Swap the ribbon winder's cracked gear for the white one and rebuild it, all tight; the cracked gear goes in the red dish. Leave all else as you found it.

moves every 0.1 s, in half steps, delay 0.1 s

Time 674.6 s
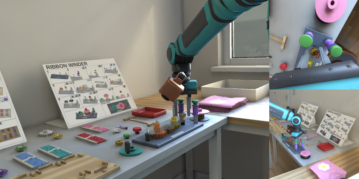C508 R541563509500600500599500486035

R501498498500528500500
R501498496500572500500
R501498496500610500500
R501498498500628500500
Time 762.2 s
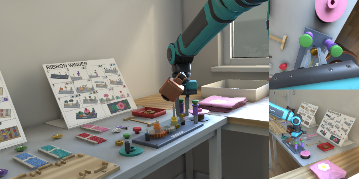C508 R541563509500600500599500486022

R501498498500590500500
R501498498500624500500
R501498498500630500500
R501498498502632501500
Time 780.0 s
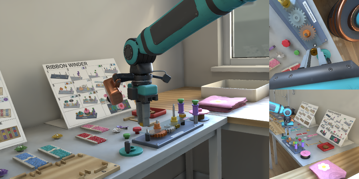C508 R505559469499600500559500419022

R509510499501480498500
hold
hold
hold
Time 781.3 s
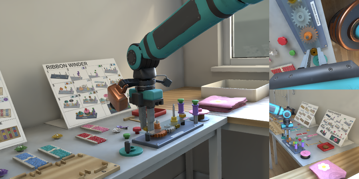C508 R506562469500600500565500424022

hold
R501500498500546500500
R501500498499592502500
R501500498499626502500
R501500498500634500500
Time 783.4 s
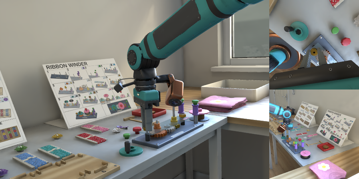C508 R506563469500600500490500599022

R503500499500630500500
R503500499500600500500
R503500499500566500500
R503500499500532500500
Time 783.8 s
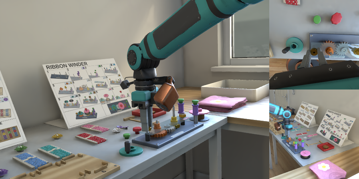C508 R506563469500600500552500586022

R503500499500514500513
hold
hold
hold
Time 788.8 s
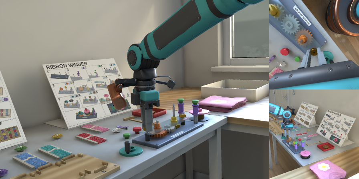C508 R506563469500600500523500403022

R501498498500632500500
R501498498500632500500
R501498498500630500500
R501498498500630500500
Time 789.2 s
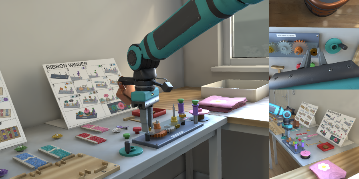C508 R506563469500600500445500417022

R503498499500632500500
R503498499500632500500
R503498499500632500500
R501498498500632500500
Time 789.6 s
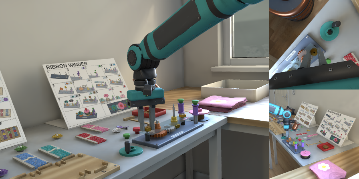C508 R506563469500600500402500483022

R501498498500632500500
R501498498500632500500
R501498498500630500500
R503498499500630500500
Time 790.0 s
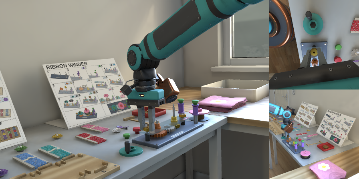C508 R506563469500600500426500568022

R503498499500632500500
R503498499500632500500
R503498499500632500500
R501498498500630500500
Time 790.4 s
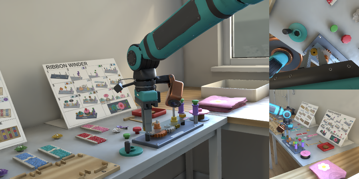C508 R506563469500600500488500599022

R501498498500614500500
R501498498500586500500
R503498499500552500500
R503498499500524500513
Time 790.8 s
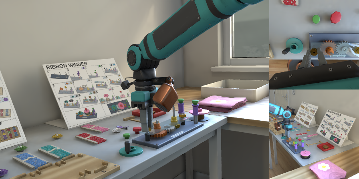C508 R506563469500600500554500584022

hold
hold
R501498498500472500500
R501498498500428500500
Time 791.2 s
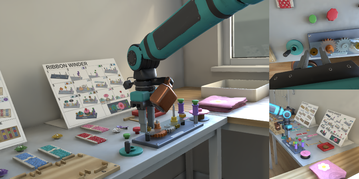C508 R506563469500600500554500584035

R501498498500390500500
R500498500500372500500
R500496500500370500500
R501496498500368500500
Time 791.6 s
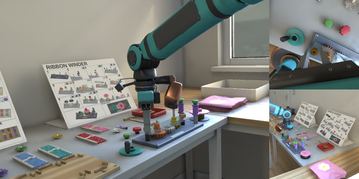C508 R506563469500600500485500599035

R501498498502368501500
R501498498502368501500
R501498498500370500500
R501498498500370500500
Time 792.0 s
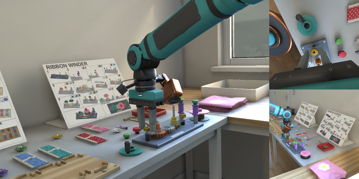C508 R506563469500600500418500557035

R501498498500368500500
R501498498500368500500
R501498498500368500500
R501498498500368500500
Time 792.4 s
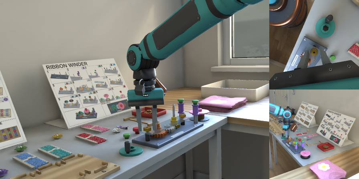C508 R506563469501600500401501489035

R503498499499368502500
R503498499499370502500
R503498499499370502500
R501498498502370501500
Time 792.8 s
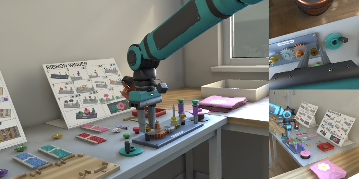C508 R506563469500600500448500414035

R501498498502368501500
R501496498500368500500
R500496500500368500500
R500498500500368500500
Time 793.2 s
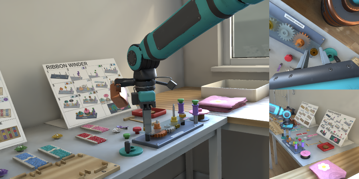C508 R506563469500600500517500401035

R500498500500368500500
R501498498498370499500
R501498498498370499500
R503498499500370500500
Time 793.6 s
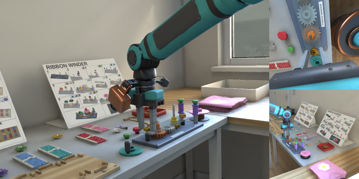C508 R506563469500600500583500445035

R503498499500376500500
R501498498500402500500
R501498498500434500500
R501498498500466500500
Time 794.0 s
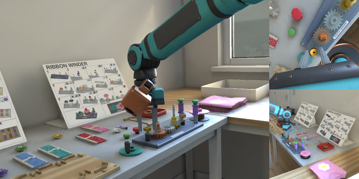C508 R506563469500600500599500515035

R501498498500486500465
hold
hold
hold
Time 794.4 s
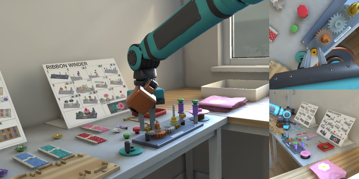C508 R506563469500600500598500521022

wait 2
R502498501500546500500
R502498501500592500500
R502498501500624500500
R502498501500630500500
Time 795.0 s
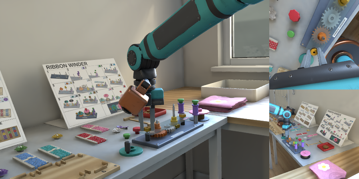C508 R506563469500600500598500478022

R502498501500632500500
R503498499500632500500
R503498499500632500500
R503498499500632500500
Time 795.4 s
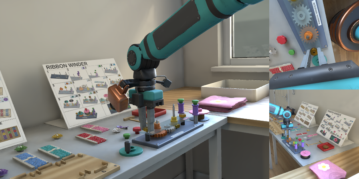C508 R506563469500600500560500420022

R503498499500634500500
R503498499501634498500
R503498499501632498500
R503498499501632498500
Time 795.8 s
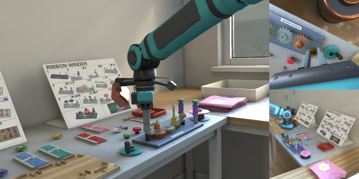C508 R506563469500600500473500404022

R503498499500632500500
R503498499500632500500
R503498499500632500500
R503498499500632500500
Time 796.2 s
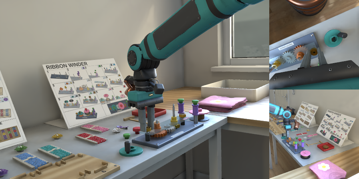C508 R506563469500600500411500454022

R503498499500632500500
R503498499500632500500
R501498498500632500500
R501498498500630500500
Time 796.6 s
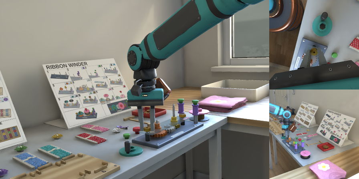C508 R506563469500600500406500533022

R501498498500630500500
R501498498500632500500
R501498498500632500500
R501498498499632502500
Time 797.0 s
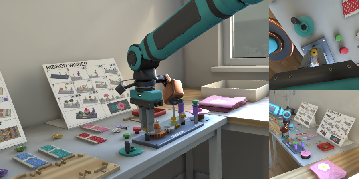C508 R506563469500600501459500591022

R501498498499630502500
R501498498499632502500
R501498498499614502500
R501498498499586502500
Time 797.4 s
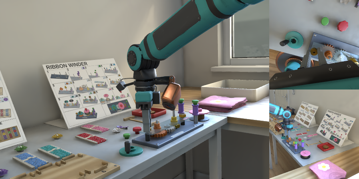C508 R506563469500600500536500593022

R501498498500552500500
R501498498500524500513
hold
hold
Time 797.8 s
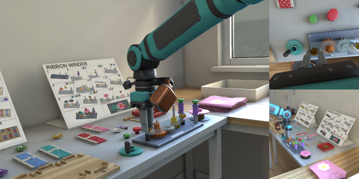C508 R506563469500600500557500582022

hold
hold
hold
hold
R500498500500472500500
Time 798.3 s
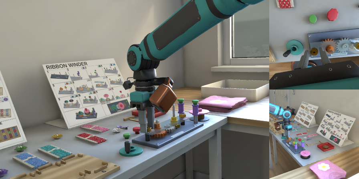C508 R506563469500600500556500583035

R500498500500428500500
R501498498500390500500
R501498498500374500500
R503498499500370500500
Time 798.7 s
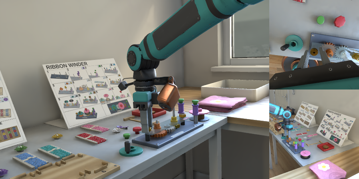C508 R506563469500600500515500599035

R503498499500368500500
R501498498500368500500
R501498498500368500500
R501498498502370501500
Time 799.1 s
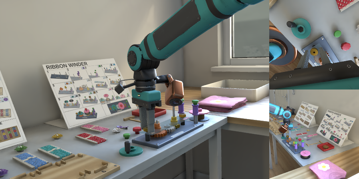C508 R506563469500600500446500584035

R501498498502370501500
R501496498502368501500
R501496498500368500500
R501498498500368500500
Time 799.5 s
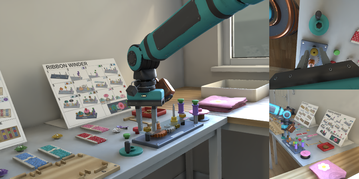C508 R506563469500600500400500509035

R501498498500370500500
R500498500500368500500
R502498501500368500500
R503498499500368500500
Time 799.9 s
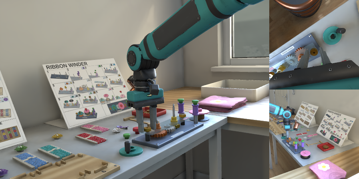C508 R506563469500600500425500434035

R503498499499370502500
R501498498499370502500
R501498498500368500500
R501498498500368500500
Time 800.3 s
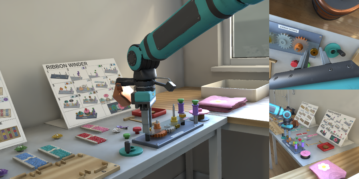C508 R506563469500600500496500400035

R501498498500368500500
R500498500500370500500
R501498498500370500500
R501496498500368500500
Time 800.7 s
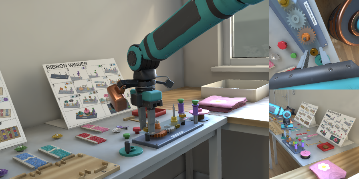C508 R506563469500600500563500422035

R501496498500368500500
R503498499500376500500
R503498499500402500500
R501498498498434499500
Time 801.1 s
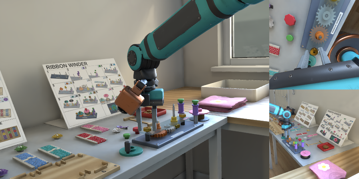C508 R506563469500600500600500491035

R500498500500466500500
R500498500500488500465
hold
hold
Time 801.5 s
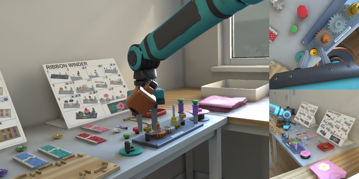C508 R506563469499600500598500521023

hold
hold
hold
R501498498500544500500
R501498498500590500500
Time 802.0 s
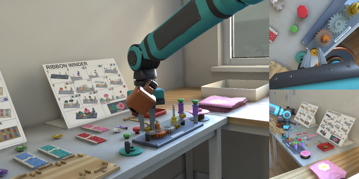C508 R506563469500600500599500515022

R501498498500624500500
R501498498500630500500
R501498498500630500500
R501498498500632500500
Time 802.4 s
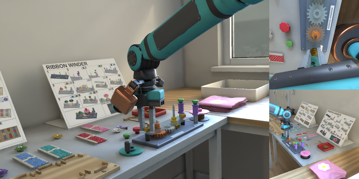C508 R506563469500600500587500450022

R501498498500632500500
R501498498500632500500
R501498498500630500500
R501498498500632500500
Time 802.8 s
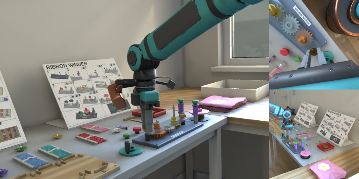C508 R506563469500600500523500403022

R501498498500632500500
R501498498500632500500
R501498498500630500500
R501498498500632500500
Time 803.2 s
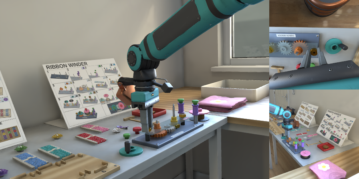C508 R506563469500600500445500417022

R501498498500632500500
R501498498500632500500
R501498498500630500500
R501498498500632500500
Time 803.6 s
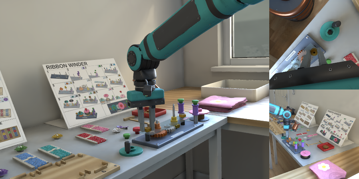C508 R506563469500600500402500483022

R503498499500632500500
R503498499500632500500
R503498499500630500500
R503498499500632500500
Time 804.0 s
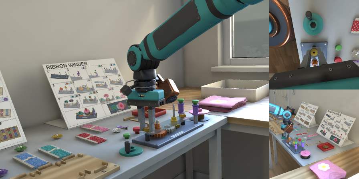C508 R506563469500600500420500560022

R503498499500632500500
R503498499500632500500
R503498499500630500500
R503498499500630500500
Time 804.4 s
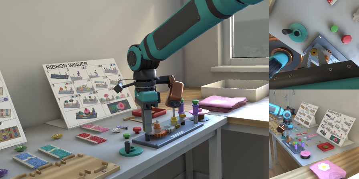C508 R506563469500600500489500599022

R503498499500614500500
R503498499500586500500
R503498499500552500500
R503498499500526500513
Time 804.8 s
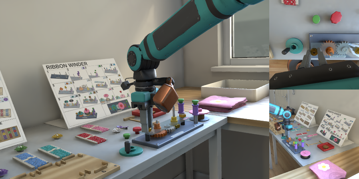C508 R506563469500600500553500584022

hold
hold
hold
R501498498500498500500
R501498498500470500500
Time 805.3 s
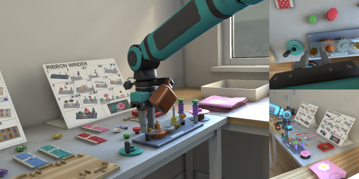C508 R506563469500600500557500582035

R501498498500428500500
R501498498500390500500
R501498498500374500500
R501498498500368500500
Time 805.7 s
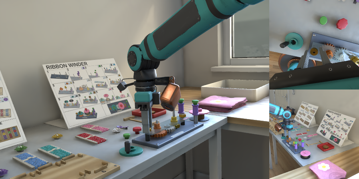C508 R506563469500600500515500599035

R500498500502368501500
R500498500502368501500
R501496498502368501500
R501496498500368500500
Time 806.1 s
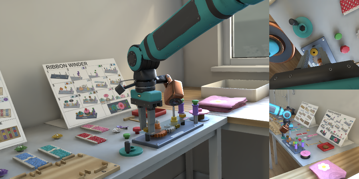C508 R506563469500600500431500572035

R501498498500368500500
R501498498500370500500
R501498498502370501500
R503498499502370501500
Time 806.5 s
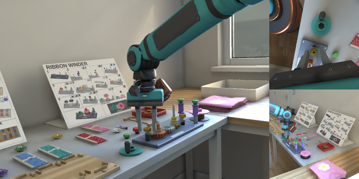C508 R506563469500600500400500499035

R503498499500368500500
R501498498500368500500
R501498498500368500500
R501498498500368500500
